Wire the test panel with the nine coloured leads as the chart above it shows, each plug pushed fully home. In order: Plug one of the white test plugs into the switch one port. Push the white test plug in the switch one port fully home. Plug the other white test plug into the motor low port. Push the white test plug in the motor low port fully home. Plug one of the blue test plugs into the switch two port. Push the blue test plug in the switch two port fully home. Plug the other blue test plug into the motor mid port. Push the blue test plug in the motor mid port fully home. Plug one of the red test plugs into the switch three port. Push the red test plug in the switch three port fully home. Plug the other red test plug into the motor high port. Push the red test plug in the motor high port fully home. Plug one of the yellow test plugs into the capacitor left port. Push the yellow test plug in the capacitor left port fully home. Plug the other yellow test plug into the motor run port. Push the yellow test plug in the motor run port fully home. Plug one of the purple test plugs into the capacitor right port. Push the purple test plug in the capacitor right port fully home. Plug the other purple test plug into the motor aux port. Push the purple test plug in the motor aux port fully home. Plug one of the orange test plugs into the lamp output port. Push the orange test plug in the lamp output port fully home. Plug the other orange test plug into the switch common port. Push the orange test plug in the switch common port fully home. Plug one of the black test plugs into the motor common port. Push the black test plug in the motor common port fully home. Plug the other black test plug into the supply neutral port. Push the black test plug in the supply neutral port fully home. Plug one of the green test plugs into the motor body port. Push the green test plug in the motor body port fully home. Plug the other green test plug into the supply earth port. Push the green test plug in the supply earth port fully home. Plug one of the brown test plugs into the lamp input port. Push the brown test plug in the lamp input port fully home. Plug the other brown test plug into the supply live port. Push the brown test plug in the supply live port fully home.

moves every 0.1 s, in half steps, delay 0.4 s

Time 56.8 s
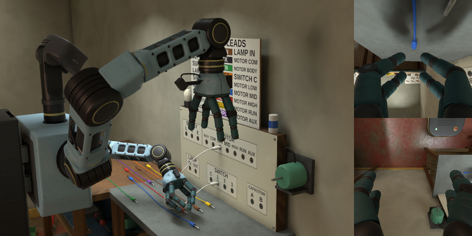C512 R519562512500600499454500589112t519434631i519566631m481566631r481434631e457536477 L504657629539564434586500551022t518519631i519481631m481481631r481519631e409617685

hold
hold
hold
hold
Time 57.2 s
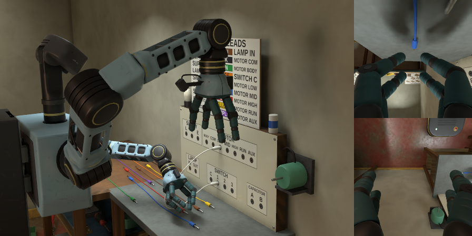C512 R520563510500600500454500589112t519434631i519566631m481566631r481434631e457536477 L504657627539564434586500550022t518519631i519481631m481481631r481519631e409617685

L504506491
L509516484
L517528471
L522538464500502500500
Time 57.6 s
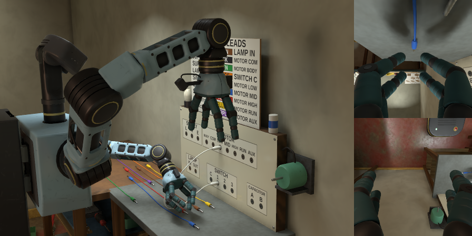C512 R520563511500600500454500589112t519434631i519566631m481566631r481434631e457536477 L504657628539564434586500551022t518519631i519481631m481481631r481519631e409617685

L521542466
L514540475t500496500i500504500m500503500r500496500
L508530486t500496499i500505499m500506499r500495499
L502520494t500497500i500503500m500503500r500497500
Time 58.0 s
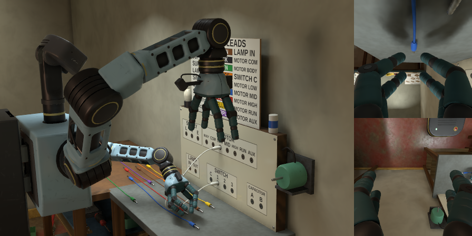C512 R519563511500600500454500589112t519434631i519566631m481566631r481434631e457536477 L506660625539564434586500550022t518519631i519481631m481481631r481519631e411618683

L500512497t500497499i500504499m500505499r500496499
Lt500501500i500499500m500499500r500501500
Lt501500500i500500501m500499500r500500501
Lt500496501i500503501m500504501r500497501
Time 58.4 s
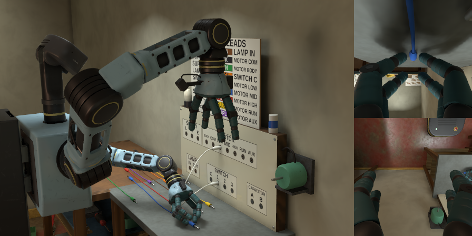C512 R520563511500600500454500589112t519434631i519566631m481566631r481434631e457536477 L509666620538564433587500549016t518516631i519484631m481485631r481516631e415621679

Lm500504500
Lt500495500i500504500m500505500r500495500
Lt500494500i500505500m500506500r500494500
Lt501498500i500503500r500494500
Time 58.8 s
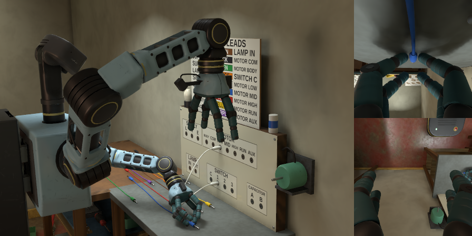C512 R519563511500600500454500589112t519434631i519566631m481566631r481434631e457536477 L509667620538564434587500550014t518515631i519485630m481485631r481515631e416622679

Li500501500m500505500r500494500
Lt501496498i500504498m500503498r500497498
Lt500492497i500510496m500508496r500493496
Lt500489495i500516494m500512493r500488493
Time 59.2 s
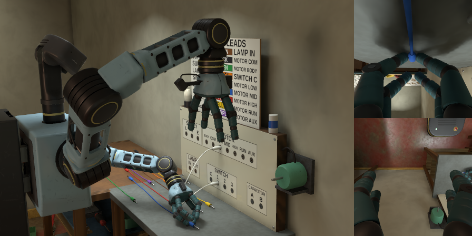C512 R519563511500600500454500589112t519434631i519566631m481566631r481434631e457536477 L509667620538564433587500550009t518511632i519485631m481491631r481509631e416622679

Lm500513493r500487493
L497504500i500516494
L499500502
L499492502
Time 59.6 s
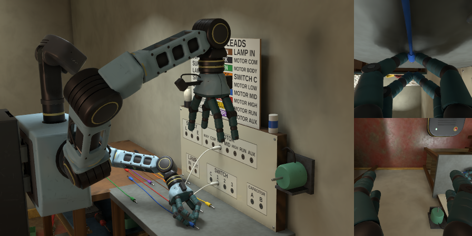C512 R519563511500600500454500589112t519434631i519566631m481566631r481434631e457536477 L509667620538564433587500550008t518509631i519485631m481494630r481506630e416622679

L498480499
L498466499
L497458500t501494498i500512496m500508497r500492497
L497458500t501496499i500508497m500504498r500496498
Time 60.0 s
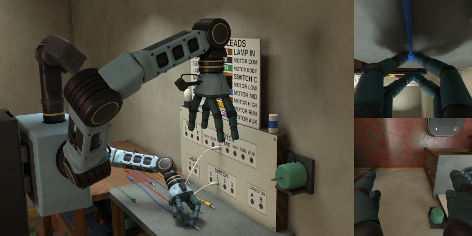C512 R520563511500600500454500589112t519434631i519566631m481566631r481434631e457536477 L509667620538564433587500550007t518509631i519486631m481495630r481506630e416622679

L497464500
L497474500
L497484500
hold
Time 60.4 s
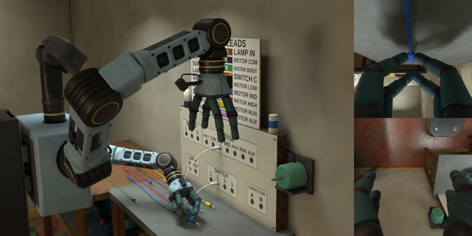C512 R520563511500600500454500589112t519434631i519566631m481566631r481434631e457536477 L509662620538564434587500550007t518509631i519486631m481494630r481506630e416620680

hold
hold
hold
L501488508500490500500
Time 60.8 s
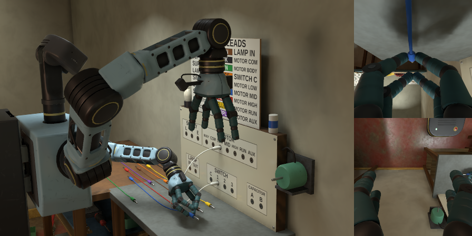C512 R520563511500600500454500589112t519434631i519566631m481566631r481434631e457536477 L509658620538564434587500550008t519510632i519486631m481494630r481507630e416619681

L504476518500478500500e487482517
L508460536500460500500
L510452550500442500500
L515448562500428500500
L516450568500420500500t499494498i501509497m500505498r500495498
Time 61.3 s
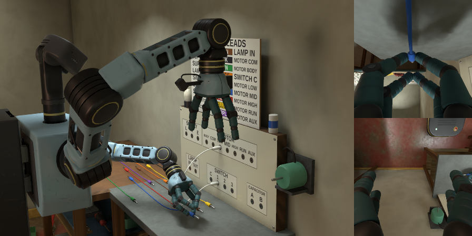C512 R520563511500600500454500589112t519434631i519566631m481566631r481434631e457536477 L510657621540564435585500552008t519510632i519486631m481494630r481507630e415618681

L518452572500416500500i501509497
L518450572498412499500t500493497i501510496m500507497r500493497
L520450573500410497500i501512495m500508496r500492496
L521452574500410497500t500492496i501513495m500510496r500490496
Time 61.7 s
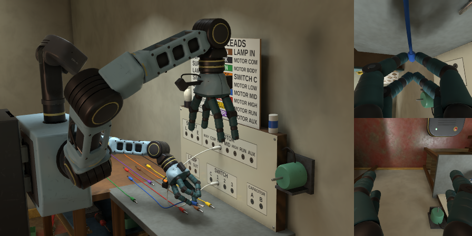C512 R519563511500600500454500589112t519434631i519566631m481566631r481434631e457536477 L512650630558565452564500577008t519510632i519486631m481494630r481507630e410613686

L520464573500412497500t500491496i501515494m500511495r500489495
L518482572501416498500t500490495i501516493m500512494r500488494
L517518566500424500500i501516494
L519552557500434500500i502516494
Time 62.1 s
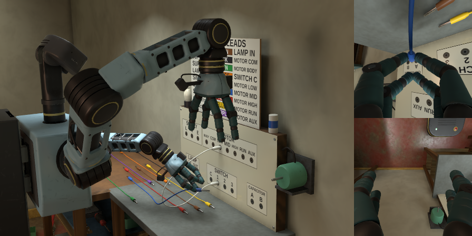C512 R520563511500600500454500589112t519434631i519566631m481566631r481434631e457536477 L516642642574565485520500598007t519509631i519486631m481494630r481506630e408612688

L522568547500452500500t500491496i502516493
L528566539502468501500i502516493
L536548532502482501500i502516493
L538532526i502516493
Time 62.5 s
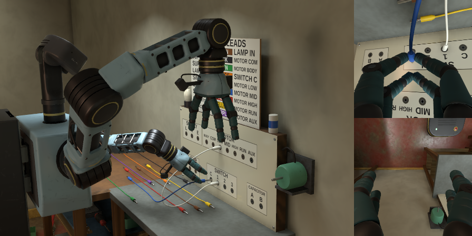C512 R520563511500600500454500589112t519434631i519566631m481566631r481434631e457536477 L519640655574565519475500597006t518509631i519486631m481495630r481506630e413614684

L533518520i502516493
L522512514i502516493
Li502516493
L503504502t500493497i502514494m500510495r500490495
